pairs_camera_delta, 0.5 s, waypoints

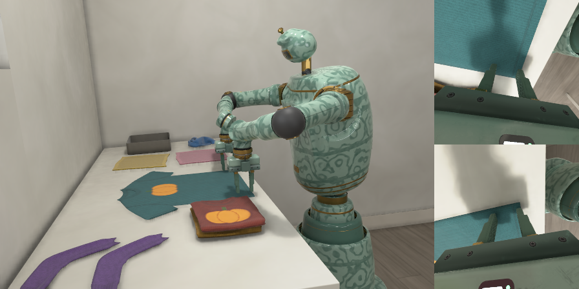R 54 100 1665, 7 97 22, 99 -10 12, 40. L 100 161 1351, 6 98 21, 99 -9 12, 40. Base. Camera 1282, -6 -97 -22

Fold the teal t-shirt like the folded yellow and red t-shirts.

R: position x=+1 y=+12 z=+3 | L: position x=+1 y=+13 z=+3 | base forward=+0 left=+0 turn_left=+0.0
